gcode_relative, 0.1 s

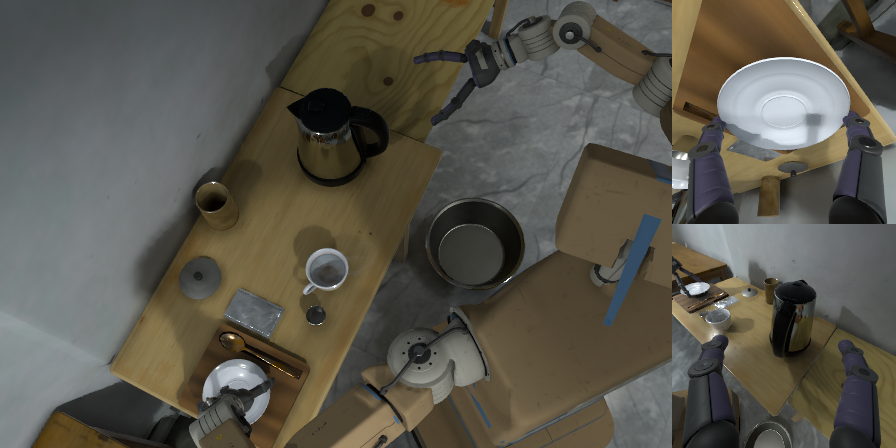R 556 -18 269, 22 88 -42, 97 -24 0, 126, tips 0 -74 146, 0 74 147. L 203 604 52, 34 -4 -94, 12 99 0, 126, tips 0 77 145, 0 -77 146. Base. Camera -113 408 1513, 36 -10 -93, -42 -90 -7

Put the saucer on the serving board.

T2 G91 G1 X0.5 Y-0.2 Z-0.1 A0.0 B0.0 C0.0 S122.4
